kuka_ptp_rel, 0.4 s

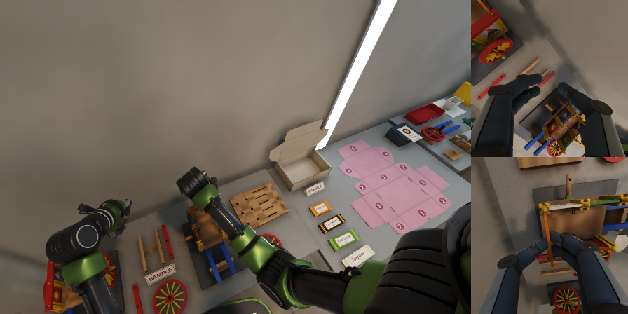R joints -36 14 94 -13 -75 -159, 510 63 1021, -8 -3 -100, -97 -25 8, 0, tips 0 -9 145, 12 7 146, -12 8 146. L joints 20 -16 138 29 -75 130, 443 298 1121, 32 14 -94, 84 -50 22, 26, tips 0 22 145, 12 -20 146, -12 -21 146. Torso joints 794. Base. Head -10 51. Camera 107 -12 1793, 61 -11 -78, -17 -98 0

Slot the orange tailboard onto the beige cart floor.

R: PTP_REL {A1 -0.01, A2 -0.61, A3 -3.47, A4 -0.31, A5 3.98, A6 1.00}
L: GRIP(25.4)
